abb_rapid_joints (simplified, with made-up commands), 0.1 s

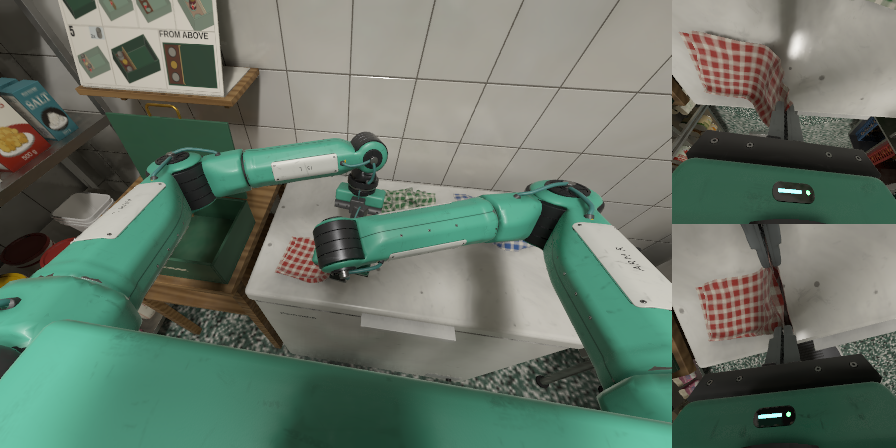R joints 76 12 -96 122 -125 100 116, 417 32 131, 35 -4 -93, -11 -99 0, 2. L joints 74 18 -82 91 -89 100 66, 518 21 134, -30 4 -95, -13 -99 0, 2. Torso joints 720. Base. Head 9 52. Camera 131 12 654, 61 9 -79, 15 -99 0
T_ROB_R: MoveAbsJ [75.9,11.8,-95.7,122.1,-125.1,99.8,115.6], v10, fine, tool0;
T_ROB_R: g_MoveTo 1.8;
T_ROB_L: MoveAbsJ [73.6,18.3,-82.5,91.2,-89.4,100.2,65.8], v10, fine, tool0;
T_ROB_L: g_MoveTo 2.0;
Set_torso [720.0];
Set_base [0.0,0.0,0.0];
Set_head [8.6,51.6];

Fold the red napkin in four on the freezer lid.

T_ROB_R: MoveAbsJ [76.2,11.4,-95.0,122.0,-124.3,100.3,115.8], v40, fine, tool0;
T_ROB_R: g_MoveTo 3.4;
T_ROB_L: MoveAbsJ [74.3,18.3,-82.5,91.2,-88.8,100.6,65.4], v50, fine, tool0;
T_ROB_L: g_MoveTo 3.4;
Set_torso [718.5];
